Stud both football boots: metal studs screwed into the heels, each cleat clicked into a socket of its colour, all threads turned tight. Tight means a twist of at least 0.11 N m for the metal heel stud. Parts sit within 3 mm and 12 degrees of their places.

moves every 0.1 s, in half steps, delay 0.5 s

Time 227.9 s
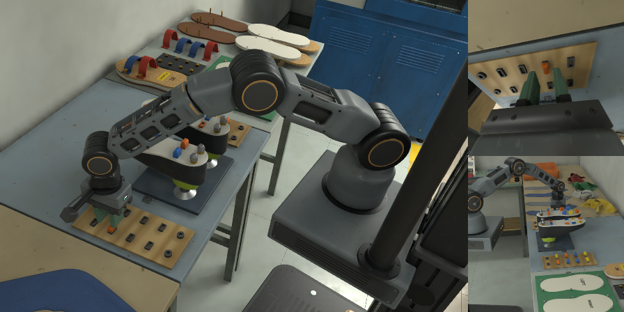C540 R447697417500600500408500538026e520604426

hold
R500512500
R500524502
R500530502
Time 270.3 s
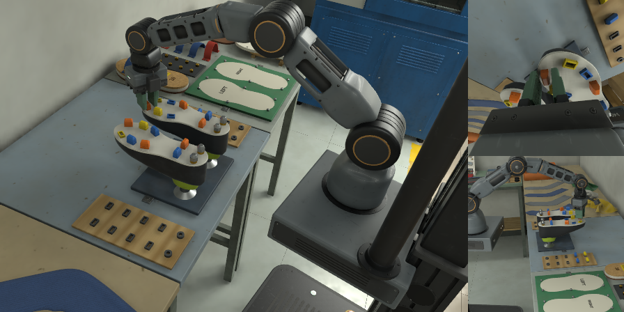C540 R458669497499600500580501560025e531593463

R532458546500520500500
R551468572500532500500
R563486588500542498500
R566506593500550498500
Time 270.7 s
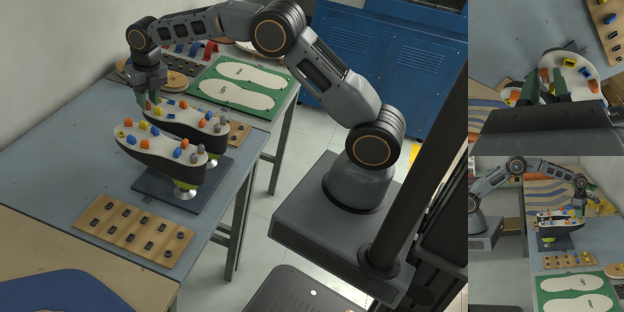C540 R458667497499600500580501560026e531592463

R566522593500554500500
R565538589502556500500
R560552584502556500500
R554568575500554500500
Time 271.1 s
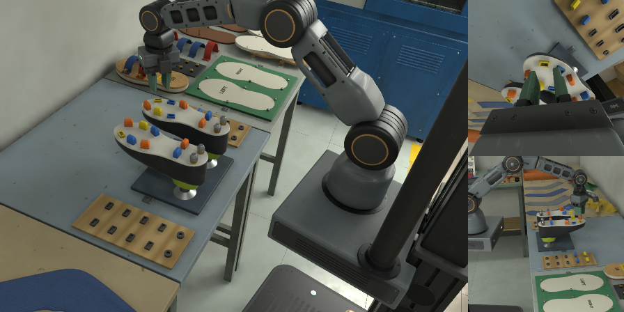C540 R466660508499600500590501545026e536588466

R547584565500552500500
R535594549501544498500
R523596534501534498500
R513582519500522500500
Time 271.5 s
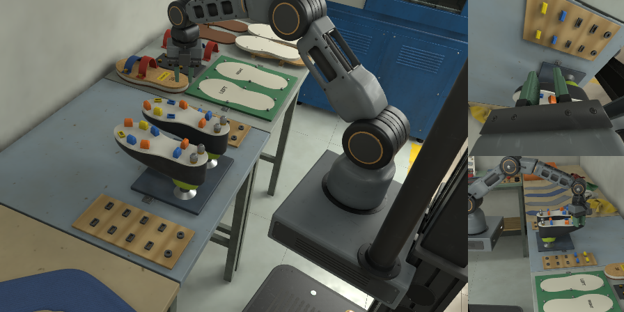C540 R481666528500600500600500504026e542588475

R506560509500510502500
R500534502
R500516498
R500504500
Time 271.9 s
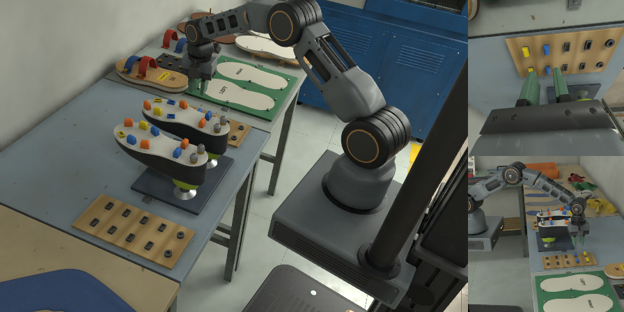C540 R491685541500600500595500467026e543597485

hold
hold
hold
hold
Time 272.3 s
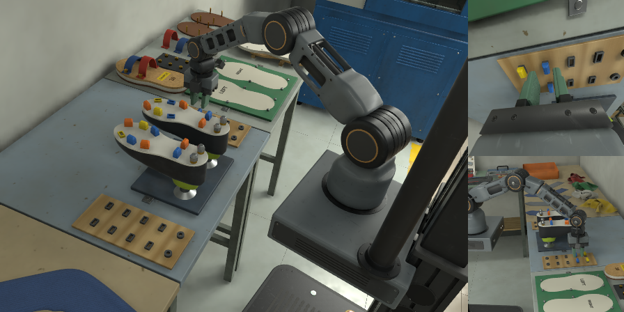C540 R492696543500600500592500460026e541605489

hold
R500512498500500498500
R501524498
R500530500
R500528500
R500520500
R500512500500500500474
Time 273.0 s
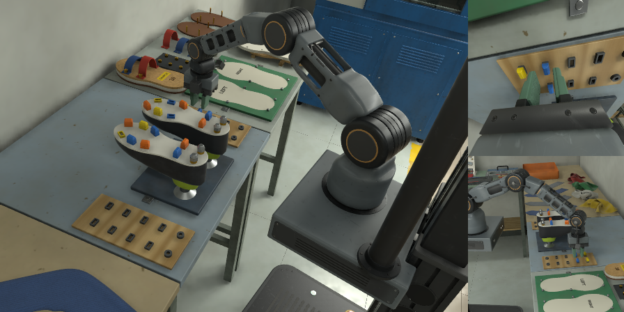C540 R492697543500600500592500461026e541605489

hold
hold
hold
hold
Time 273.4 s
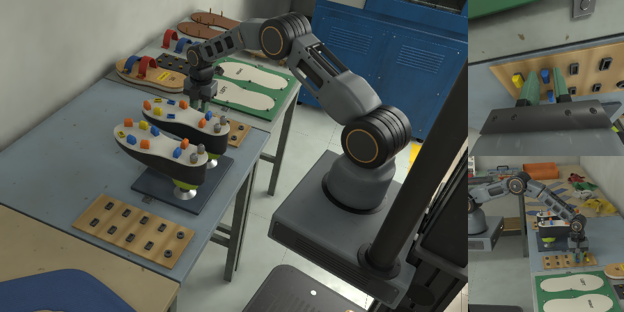C540 R492703543501600500592499461026e540608490

hold
hold
hold
R500498500
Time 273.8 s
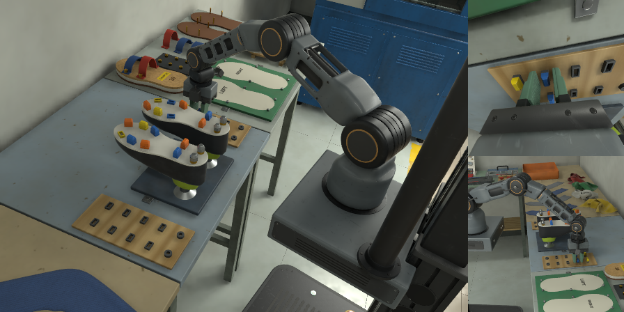C540 R492704543500600500592500461020e540609490

R500482500
R500462498
R499432494500512500500
R497408488500526500500
R491394473500540500500
R485392454500550498500
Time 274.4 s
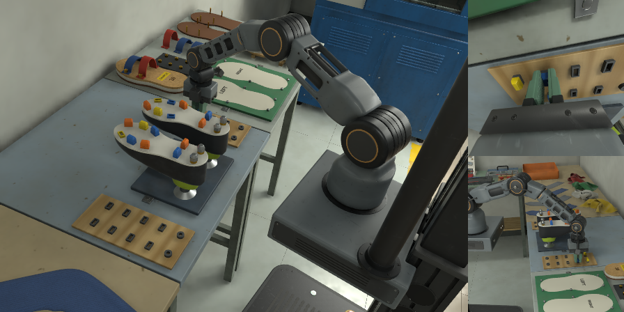C540 R492704543500600500592500461011e540609490

R480400435500556498500
R476416419500560498500
R471432408500562498500
R469446398500562500500
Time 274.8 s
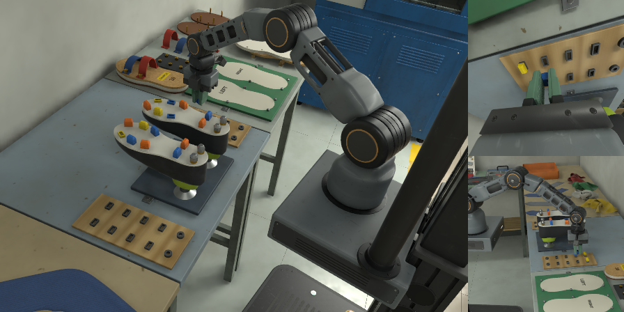C540 R492690542500600500588500452011e542600487

R467462391500560500500
R466476387500554500500
R465492391500544498500
R470506404500534498500
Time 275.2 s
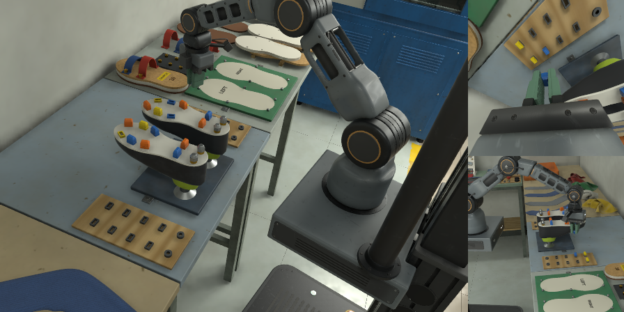C540 R487668528500600500560500420011e545586476

R480516435498518500500
R489518464
R496514484
R497506495500500500500
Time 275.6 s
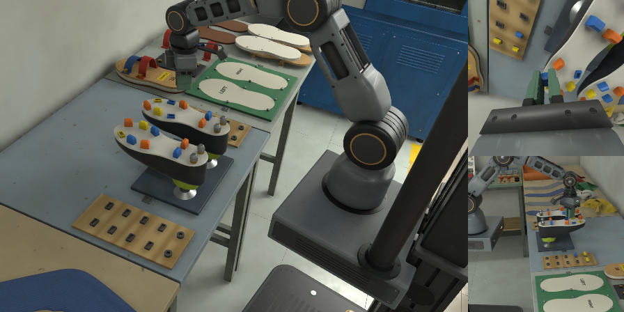C540 R480659504500600500519500402011e546577463

R498502499
hold
hold
hold
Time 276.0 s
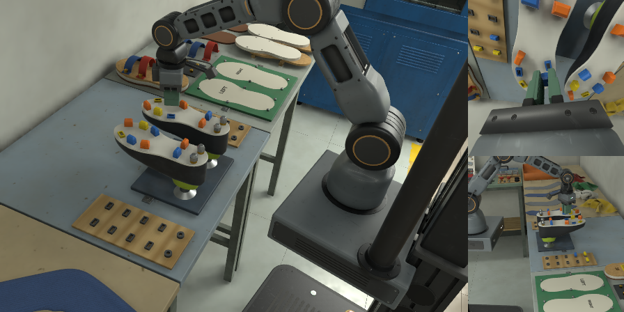C540 R475661489501600500504500400011e544576457

hold
R500510500500500502500
R500520502
R500522502
R500520500
R502518500
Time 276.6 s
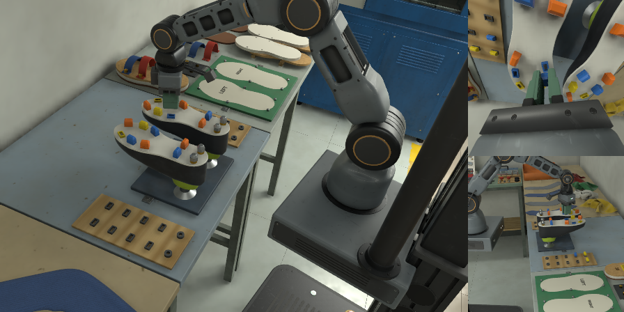C540 R474662488501600500503500400011e544577457

R500516500
R500516500
R500520500
R500524500
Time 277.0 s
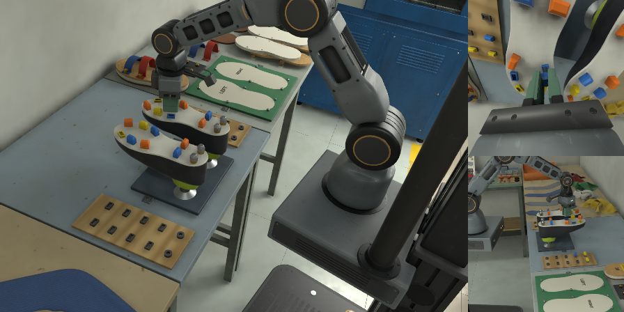C540 R474666488500600500503500400011e543577457

R500532500
R500532500
R500530500
R500520500
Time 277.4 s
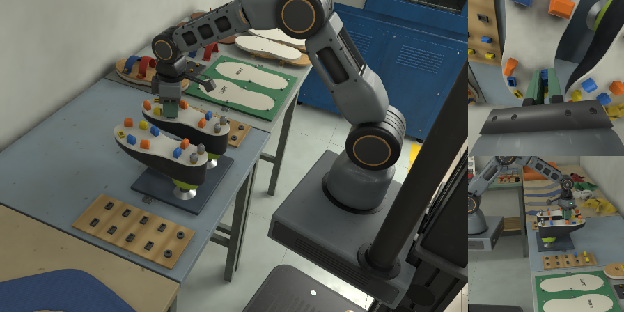C540 R474669488500600500503500400011e542579458

R500508500
R500500500
R500496500
hold
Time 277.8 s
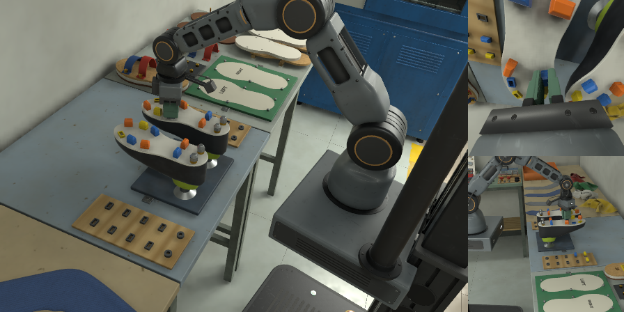C540 R474669488499600500503501400011e541579458

hold
hold
R500494500500498500515
hold
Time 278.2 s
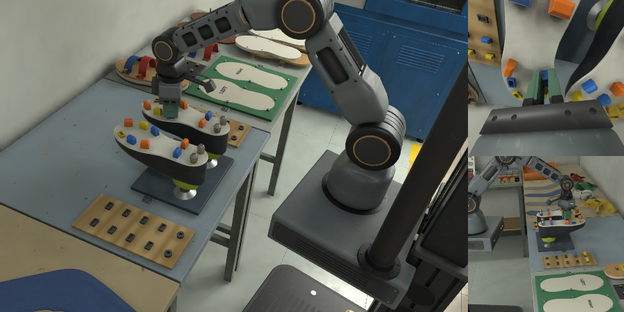C540 R474669488500600500503500400011e542579458

hold
R500494500500500502500
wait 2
R500494500
R500478500
R503458512500494500500
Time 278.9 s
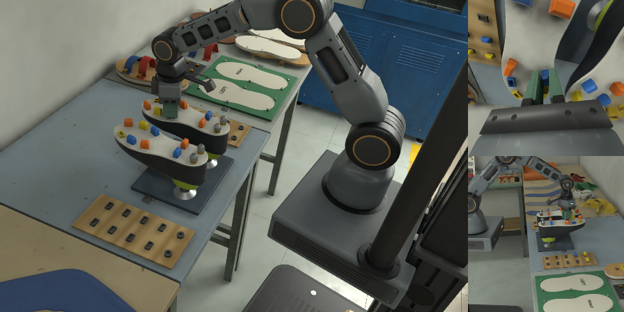C540 R474669488500600500504500400018e542578458

R508442531500480500500
R516444558500466500500
R522464583500456500500
R526496599500446500500
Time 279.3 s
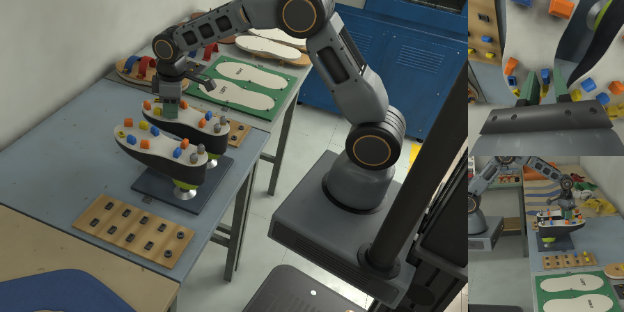C540 R474668488499600500504500400026e542578457

R527528601498440499500
R525552593500438500500
R521574579500438500500
R517590562500440500500
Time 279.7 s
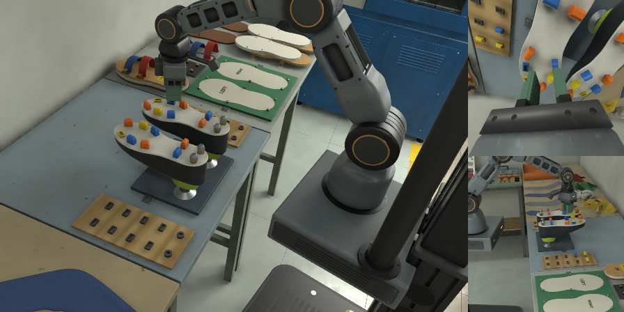C540 R476657495499600500518501402026e546576459

R512602549500442502500
R508602533500450502500
R507598519502462500500
R502582510502474500500
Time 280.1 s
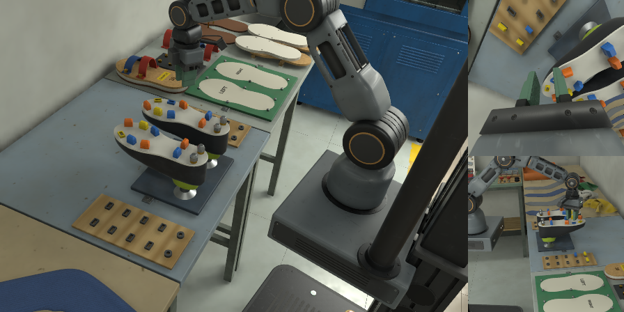C540 R482659514500600499553500415026e546581469

R501558504
R500534500500498502500
R500516500
hold
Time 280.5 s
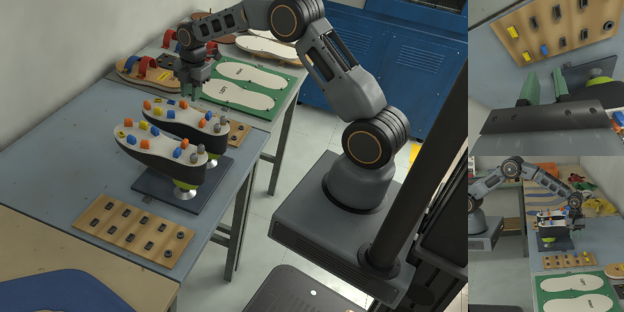C540 R486682528500600499587500451026e541592479

hold
hold
hold
hold
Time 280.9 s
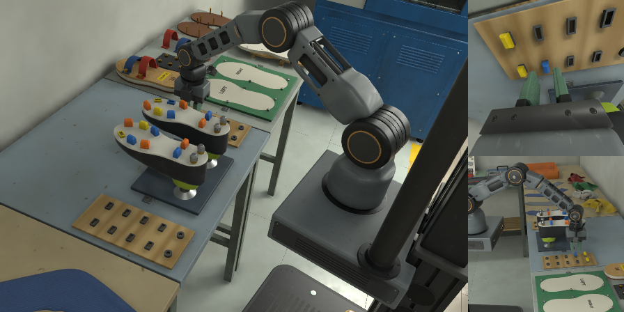C540 R486696529500600500592500461026e538600482

hold
R501512498
R501526498501500498500
R500530498
R500528500500500500500
R500520500
R500512500500500500474
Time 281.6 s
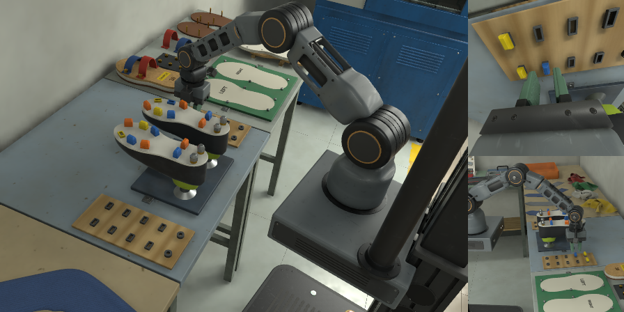C540 R486697529500600500592500461026e538600482

R500506500
hold
hold
hold
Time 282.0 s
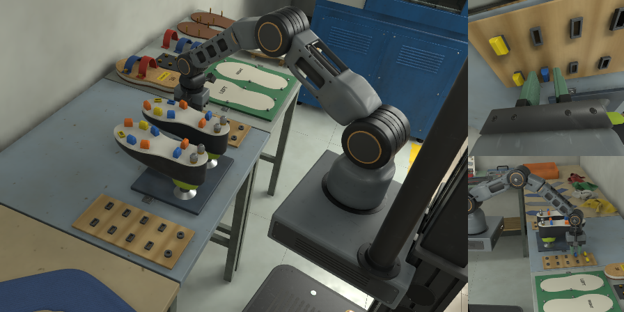C540 R486702529501600500592500461026e537603483

hold
R500498500
R500482500
R500462500500504500500
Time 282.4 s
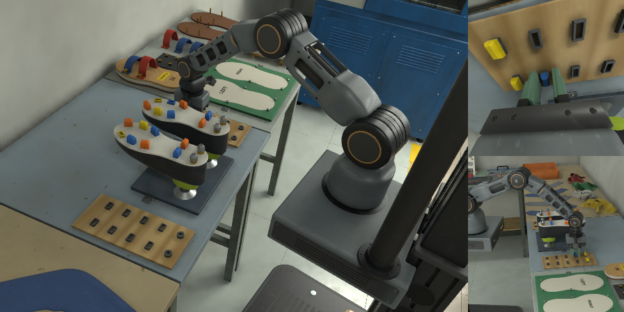C540 R486704529501600500592500461018e536604483

R500436498500520500500
R497412497500538500500
R495394489500562500500
R492390483500580500500
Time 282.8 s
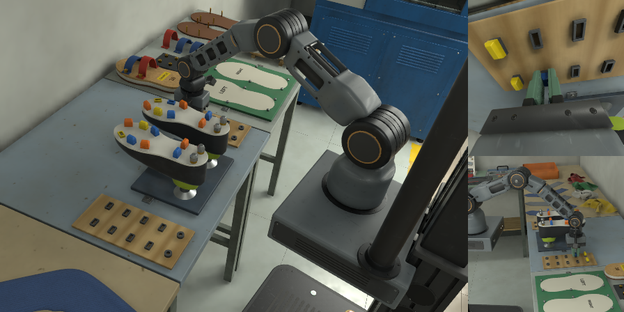C540 R486704529501600500592500461011e536604483

R486394475500588498500
R481398465500592498500
R473410447500594498500
R465426432500590500500
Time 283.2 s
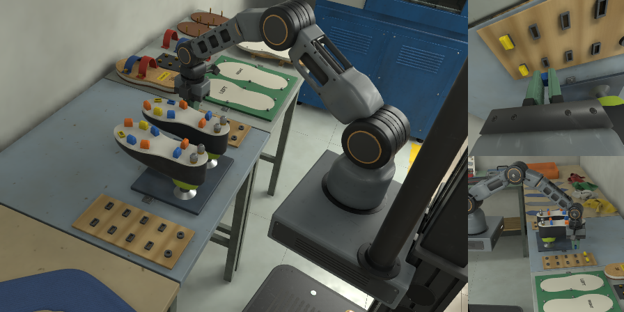C540 R486690529500600500585500447011e539596481

R459464426500574500500
R462502427500556500500
R474524451500532500500
R488528478
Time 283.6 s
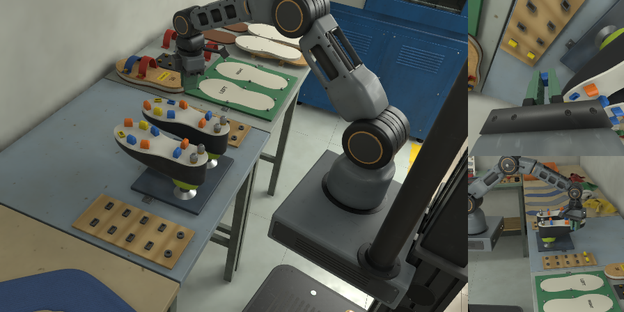C540 R483667523500600500535500406011e544585473

R497520497
R500510500
hold
hold
